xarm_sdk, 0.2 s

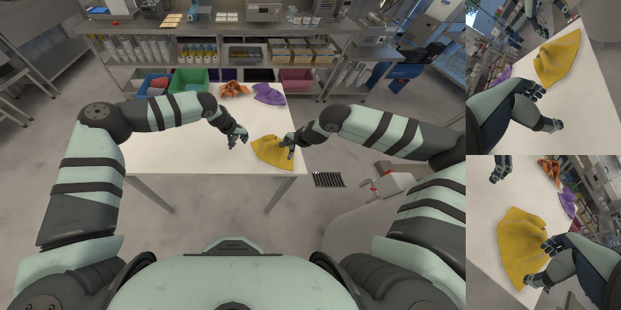R 496 -224 890, -15 1 -99, 99 -1 -15, 60, tips 13 3 104, 18 75 105, 3 76 105, -10 76 102. L 532 -21 888, -7 10 -99, -58 81 12, 59, tips 12 -3 105, 17 -75 105, 3 -75 105, -11 -76 102. Base. Head 0 56. Camera 126 -1 1411, 56 0 -83, 0 -100 0
right.set_servo_cartesian([496.2, -224.4, 890.3, -171.5, -0.3, 89.2])
right.set_gripper_position(628)
right.move_thumb(12.5, 3.5, 104.5)
right.move_index(17.6, 75.3, 105.2)
right.move_middle(3.2, 76.0, 104.8)
right.move_ring(-10.3, 75.9, 102.2)
left.set_servo_cartesian([532.3, -20.7, 887.6, 172.9, 0.1, -144.3])
left.set_gripper_position(624)
left.move_thumb(12.2, -3.5, 104.6)
left.move_index(17.5, -75.3, 105.2)
left.move_middle(3.0, -75.1, 105.3)
left.move_ring(-11.0, -76.1, 102.4)
base.move(0.0, 0.0, 0.0)
head.move(0.0, 56.0)

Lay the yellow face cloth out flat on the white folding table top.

right.set_servo_cartesian([474.9, -235.5, 870.4, -169.9, -0.4, 92.2])
right.set_gripper_position(632)
right.move_thumb(12.6, 3.2, 104.5)
right.move_index(17.6, 75.5, 105.2)
right.move_middle(3.3, 76.2, 104.9)
right.move_ring(-10.3, 76.5, 102.2)
left.set_servo_cartesian([544.2, -62.3, 869.9, 170.3, 0.0, -146.8])
left.set_gripper_position(628)
left.move_thumb(12.2, -3.3, 104.6)
left.move_index(17.4, -76.0, 105.2)
left.move_middle(3.0, -75.3, 105.3)
left.move_ring(-11.0, -76.3, 102.4)
base.move(0.3, 0.1, 0.0)
